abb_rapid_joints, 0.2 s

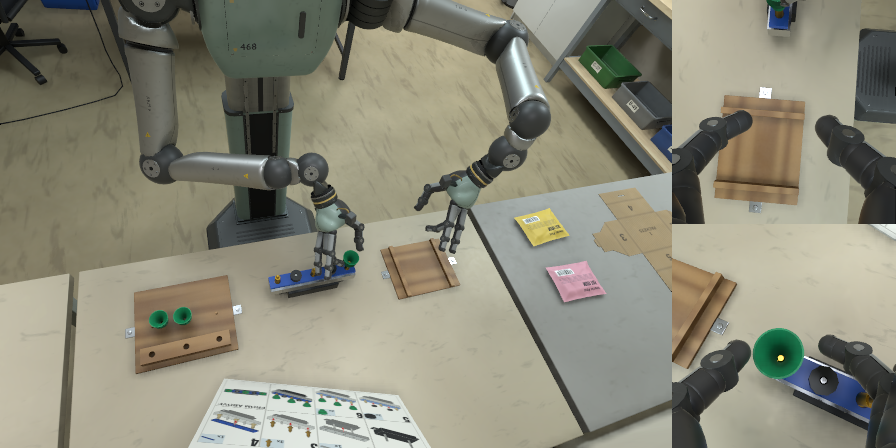R joints 30 13 -62 107 -11 -72 143, 536 122 148, 64 33 -69, 46 -89 0, 49, tips 0 -34 144, 23 92 138, 0 33 146, -23 89 139. L joints 75 70 -74 98 -74 22 121, 513 313 234, 6 -53 -85, -100 -2 -5, 46, tips 0 32 145, 23 -103 129, 0 -31 147, -23 -102 129. Torso joints 862. Base. Camera 910 -149 972, -47 27 -84, 27 95 15
T_ROB_R: MoveAbsJ [29.8,12.5,-62.2,106.7,-11.2,-71.9,143.0], vmax, fine, tool0;
T_ROB_R: g_MoveTo 48.8;
T_ROB_R: Set_thumb [0.0,-33.7,144.1];
T_ROB_R: Set_index [23.0,92.4,137.7];
T_ROB_R: Set_middle [0.0,32.8,145.9];
T_ROB_R: Set_ring [-23.0,88.6,139.4];
T_ROB_L: MoveAbsJ [74.7,70.2,-73.6,98.3,-74.1,21.7,120.7], vmax, fine, tool0;
T_ROB_L: g_MoveTo 45.6;
T_ROB_L: Set_thumb [0.0,32.4,145.1];
T_ROB_L: Set_index [23.0,-102.9,128.8];
T_ROB_L: Set_middle [0.0,-30.9,146.7];
T_ROB_L: Set_ring [-23.0,-102.4,129.2];
Set_torso [861.9];
Set_base [0.0,0.0,0.0];

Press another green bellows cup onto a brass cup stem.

T_ROB_R: MoveAbsJ [23.8,14.3,-51.4,112.1,-21.1,-71.8,141.6], vmax, fine, tool0;
T_ROB_R: g_MoveTo 54.4;
T_ROB_R: Set_thumb [0.0,-37.5,144.6];
T_ROB_R: Set_index [23.0,100.4,130.7];
T_ROB_R: Set_middle [0.0,35.3,146.6];
T_ROB_R: Set_ring [-23.0,99.6,131.4];
T_ROB_L: MoveAbsJ [74.6,70.1,-73.6,98.3,-74.0,21.6,120.8], vmax, fine, tool0;
T_ROB_L: g_MoveTo 45.9;
T_ROB_L: Set_thumb [0.0,33.2,145.1];
T_ROB_L: Set_index [23.0,-102.0,129.3];
T_ROB_L: Set_middle [0.0,-31.5,146.6];
T_ROB_L: Set_ring [-23.0,-102.4,129.3];
Set_base [0.2,-0.2,0.0];
